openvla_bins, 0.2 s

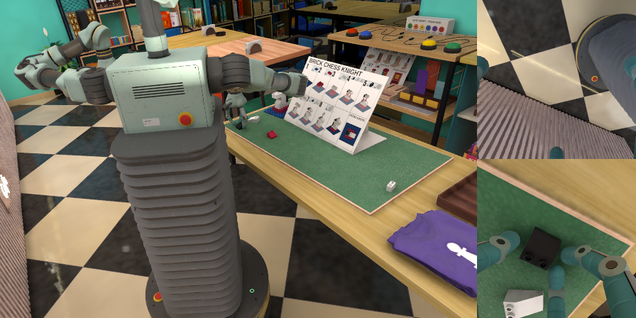R -1 -170 1557, 10 84 53, -52 -41 75, 36, tips 0 -50 146, 12 7 147, -12 7 147. L -509 -273 1394, 10 85 52, 100 -8 -5, 142, tips 0 82 147, 71 -41 147, -71 -41 147. Base. Camera 702, -10 -85 -52

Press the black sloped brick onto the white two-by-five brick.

128 128 128 128 128 128 65 128 128 128 128 128 128 128 128 128 128 128 128 128 128 128 255 128 128 128 128 128 128 128 128 128 128 128 128
